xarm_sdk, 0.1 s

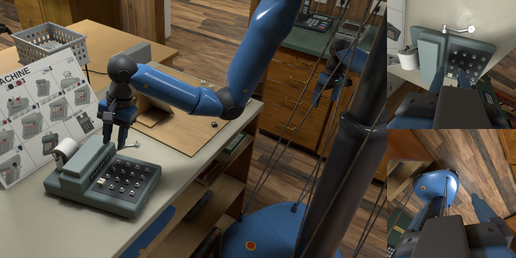R 209 -215 875, 0 0 -100, 0 -100 0, 94. L 188 656 999, 1 21 -98, -72 -68 -16, 34. Base. Camera -570 817 1636, 69 -38 -62, -46 -89 3
right.set_servo_cartesian([209.3, -214.8, 875.3, 179.9, 0.0, 0.1])
right.set_gripper_position(850)
left.set_servo_cartesian([187.8, 655.9, 999.0, -171.0, 8.1, -45.5])
left.set_gripper_position(310)
base.move(0.0, 0.0, 0.0)

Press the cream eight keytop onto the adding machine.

right.set_servo_cartesian([209.5, -214.4, 875.4, 179.9, 0.0, 0.1])
left.set_servo_cartesian([233.3, 624.7, 1024.2, -165.7, 7.5, -44.8])
base.move(0.0, -0.1, 0.0)
